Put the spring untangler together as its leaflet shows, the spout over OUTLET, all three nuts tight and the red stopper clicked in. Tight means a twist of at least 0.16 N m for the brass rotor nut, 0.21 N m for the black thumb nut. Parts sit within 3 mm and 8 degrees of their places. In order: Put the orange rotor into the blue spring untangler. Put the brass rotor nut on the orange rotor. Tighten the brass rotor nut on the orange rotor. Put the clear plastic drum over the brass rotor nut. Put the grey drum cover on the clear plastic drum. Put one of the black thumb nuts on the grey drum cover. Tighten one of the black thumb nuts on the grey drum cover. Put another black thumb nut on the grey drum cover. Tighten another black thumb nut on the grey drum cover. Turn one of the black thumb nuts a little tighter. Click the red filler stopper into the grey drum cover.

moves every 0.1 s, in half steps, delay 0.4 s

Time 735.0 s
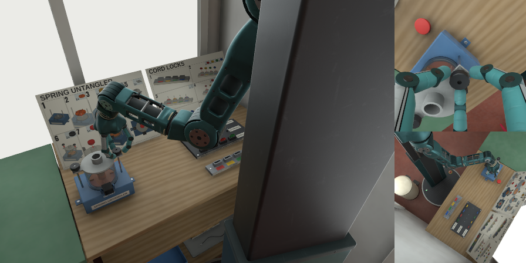C536 R432648423501600500580499440033t500475653i521512653m479512653e506600388

Rt500506500i495497500m505497500
R500500500500502500500t500506500
R500500500500504500500t500501500i495497500m501499500
R502500499500512500500t500507497i493496496m508495496
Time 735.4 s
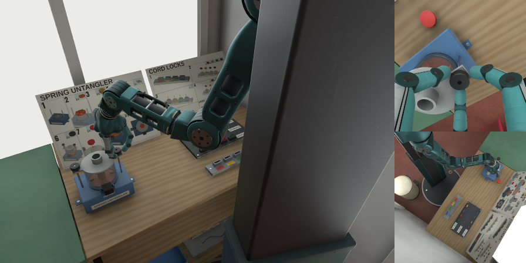C536 R432648423501600500583499444032t500476653i521512653m479512653e506600388

R502502499500526500500t500512494i486492492m515491492
R500502500500560500500t500513494
R500500500500592500500t500513494i486492493m515491492
R500500500500610500500
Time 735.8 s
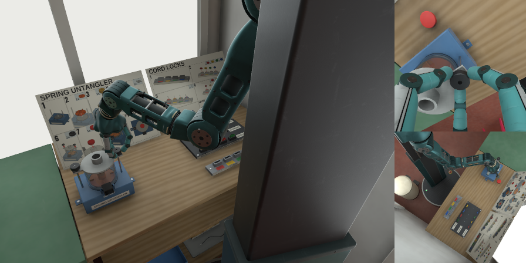C536 R432648423501600500580499441027t500478653i518510653m481511653e506600388

R499500498500614500500t500514494i485491492m517490491
R500500500500614500500t500515493i483490490m519489489
R500500500500614500500t500516493i482490490m520488489
R500498500500612500500
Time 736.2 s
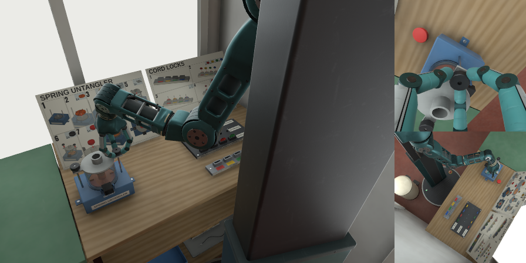C536 R432648423500600499535499406024t500479653i517510652m482511653e500598387

R500498500499604498500
R501498502499568498500
hold
R501498502500504500500
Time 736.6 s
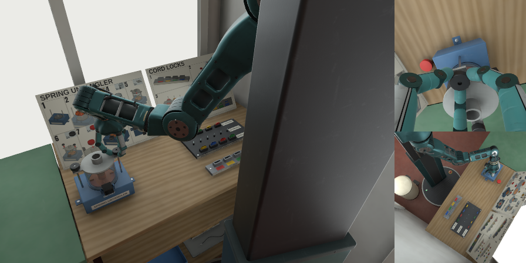C536 R432648423499600499455499411024t500480652i517510652m482510652e488591390

hold
hold
Rt500512495i486492493m515491492
R501498502500496500500t500504499i495497498m505497498
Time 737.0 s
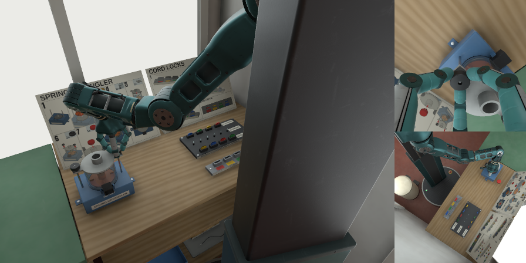C536 R432648423500600499430499428024t500480652i517510652m482510652e483587392

R501498502500486500500t500499500i501500500m499500500
R501500502500470500500t500499500m499501500
R500500500499438503500t500498500i501501500m499501500
R500500500499406503500t500497500i501501500m498501500
R502500499500390500500i502501500
